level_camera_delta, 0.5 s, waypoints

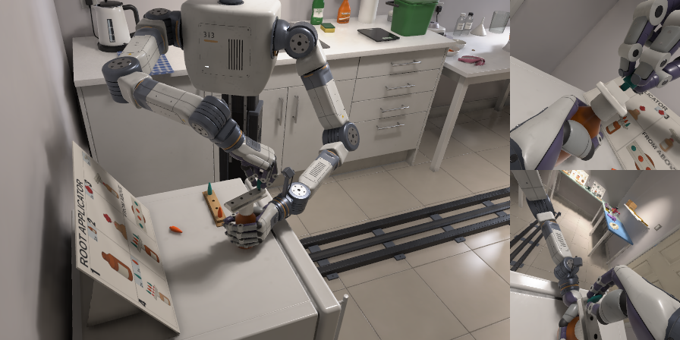R 30 604 816, 5 100 4, 100 -6 3, 5, tips 15 35 124, 23 54 125, 6 56 126, -10 43 56, -22 41 51. L -47 716 781, -99 6 -10, -9 5 99, 0, tips 16 -35 121, 20 -55 123, 5 -44 120, -12 -49 120, -28 -62 108. Base. Camera 1638, 2 57 82, 100 -3 0

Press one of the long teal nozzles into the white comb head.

R501514499500500500495t500517493i498492496m500490495r500500500l501499501 L500504500501500500500t500475490i499512496m500500500r500501500l501501500 B500500500
